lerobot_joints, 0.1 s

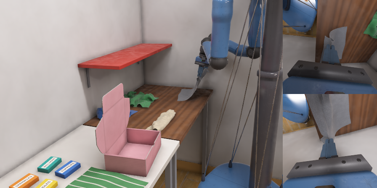R joints 6 -9 118 4 -98 67, 418 -234 192, 20 5 -98, 93 30 21, 2. L joints -49 0 108 -11 -103 -26, 353 -35 184, 19 6 -98, 93 30 20, 2. Torso joints 841. Base. Camera -588 1535 642, 66 -69 -31, -73 -68 -5
{"right_j1.pos": 5.8, "right_j2.pos": -8.6, "right_j3.pos": 117.9, "right_j4.pos": 4.2, "right_j5.pos": -98.0, "right_j6.pos": 67.4, "right_grip.pos": 2, "left_j1.pos": -48.9, "left_j2.pos": -0.1, "left_j3.pos": 107.6, "left_j4.pos": -11.0, "left_j5.pos": -102.6, "left_j6.pos": -25.9, "left_grip.pos": 3, "t1.pos": 841.2, "forward.pos": 0.0, "left.pos": 0.0, "turn_left.pos": 0.0}

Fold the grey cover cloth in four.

{"right_j1.pos": 7.2, "right_j2.pos": -10.5, "right_j3.pos": 123.4, "right_j4.pos": 6.4, "right_j5.pos": -98.0, "right_j6.pos": 66.7, "right_grip.pos": 4, "left_j1.pos": -52.1, "left_j2.pos": -1.0, "left_j3.pos": 111.4, "left_j4.pos": -15.9, "left_j5.pos": -104.1, "left_j6.pos": -24.6, "left_grip.pos": 2, "t1.pos": 841.2, "forward.pos": 0.1, "left.pos": 0.1, "turn_left.pos": 0.0}
